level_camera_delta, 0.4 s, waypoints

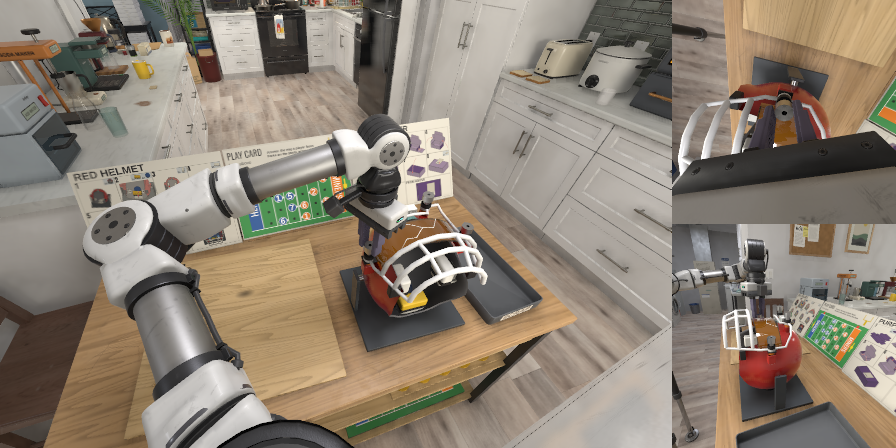R 69 422 391, 0 100 0, -66 0 75, 24. Base. Head -25 43. Camera 700, 0 68 73, 100 0 0

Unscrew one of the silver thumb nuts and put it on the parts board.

R500500500500515500476 B501500500 E499500
